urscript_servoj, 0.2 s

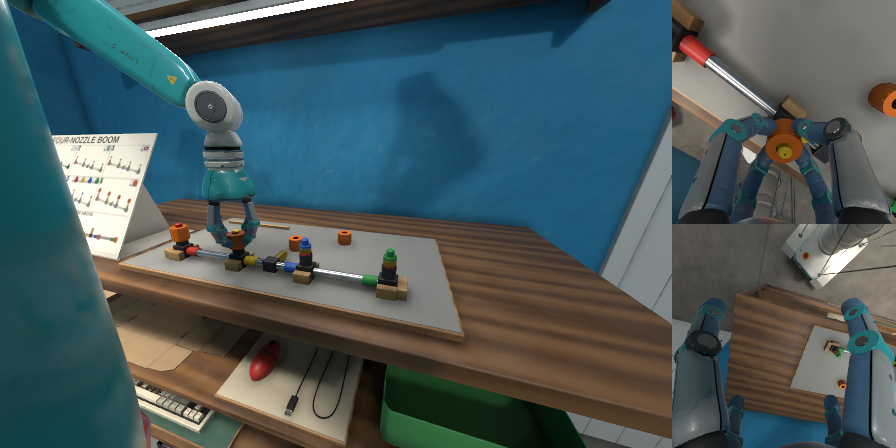R joints 123 34 -79 78 123 -98 -18, 417 -21 360, 0 0 -100, 0 100 0, 126, tips 0 -73 123, 72 0 123, 0 72 123, -72 0 123. L joints 12 119 -36 130 -82 54 56, 268 478 74, 0 1 -100, 89 45 1, 24, tips 0 19 123, 19 0 123, 0 -19 122, -19 0 122. Torso joints 419. Base. Head 47 19. Camera 140 68 234, 64 69 -33, 73 -68 0
servoj([2.1453, 0.5929, -1.3832, 1.3542, 2.1485, -1.7046, -0.3198]) # right
rq_move(0) # right
set_thumb([0.000, -0.073, 0.123]) # right
set_index([0.072, 0.000, 0.123]) # right
set_middle([0.000, 0.072, 0.123]) # right
set_ring([-0.072, 0.000, 0.123]) # right
servoj([0.2008, 2.0766, -0.6258, 2.2707, -1.4280, 0.9351, 0.9750]) # left
rq_move(206) # left
set_thumb([0.000, 0.019, 0.123]) # left
set_index([0.019, 0.000, 0.123]) # left
set_middle([0.000, -0.019, 0.122]) # left
set_ring([-0.019, 0.000, 0.122]) # left
set_torso([0.419])
set_base([0.000, 0.000, 0.0000])
set_head([0.8204, 0.3314])

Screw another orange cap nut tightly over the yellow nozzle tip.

servoj([2.1452, 0.5920, -1.3834, 1.3524, 2.1483, -1.7051, -0.3206]) # right
servoj([0.2096, 2.0688, -0.6363, 2.2673, -1.4265, 0.9367, 0.5591]) # left
rq_move(238) # left
set_thumb([0.000, -0.001, 0.112]) # left
set_index([-0.009, 0.001, 0.106]) # left
set_middle([0.000, 0.008, 0.107]) # left
set_ring([0.007, 0.001, 0.107]) # left
set_base([0.000, 0.000, 0.0001])
